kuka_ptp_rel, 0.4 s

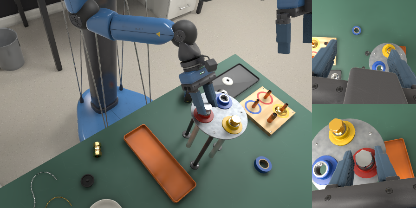R joints -25 0 105 -23 -66 -148, 559 -81 286, 70 -6 -71, -9 -100 0, 39. L joints -11 28 111 1 -105 0, 636 103 491, 56 -12 -82, -20 -98 1, 94. Torso joints 845. Base. Camera 725 -541 859, -37 48 -79, 68 72 12

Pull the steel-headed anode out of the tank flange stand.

R: PTP_REL {A1 -0.11, A2 -0.22, A3 0.21, A4 -0.16, A5 0.08, A6 0.14}
R: GRIP(0.0)
L: PTP_REL {A1 -0.03, A2 -0.05, A3 0.16, A4 -0.03, A5 -0.09, A6 0.01}
